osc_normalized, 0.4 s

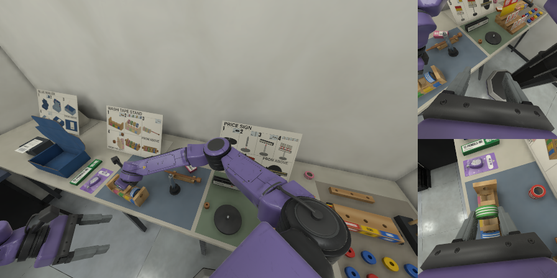R 661 46 919, 54 32 -78, 50 -87 -1, 47. L 401 113 1054, -21 -74 -64, -96 26 0, 72. Base. Head -38 42. Camera 117 -50 1538, 59 -45 -67, -61 -79 0

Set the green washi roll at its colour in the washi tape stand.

[0.048, 0.041, -0.070, 0.019, -0.021, -0.007, 0.19, 0.000, 0.000, 0.000, 0.000, 0.000, 0.000, -0.52, 0.000, 0.000, 0.000, 0.000, 0.000]
